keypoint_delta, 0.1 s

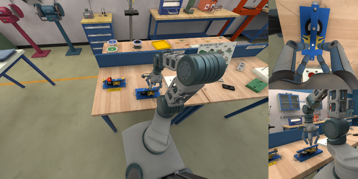R 156 587 469, 0 100 0, 57 0 82, 43, tips 0 -31 158, 31 0 158, 0 31 158, -31 0 158. Base. Camera 684, 0 80 60, 100 0 0

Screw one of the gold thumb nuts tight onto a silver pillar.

R545498510509500500491500500t500500499i500500499m500500499r500500500 B500500500
